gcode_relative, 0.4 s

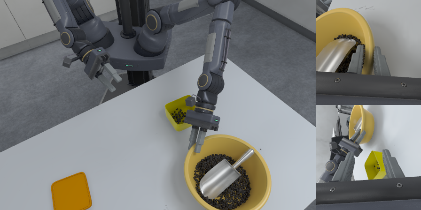R 505 128 199, 49 78 -39, 8 -49 -87, 48. L 637 433 86, 81 -9 -57, -43 -75 -50, 17. Camera 1002 393 778, -59 -13 -79, -20 98 -1

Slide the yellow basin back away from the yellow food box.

T1 G91 G1 X0.0 Y-0.1 Z0.0
T2 G91 G1 X1.9 Y9.1 Z-0.5 A0.0 B0.0 C0.0 S13.0
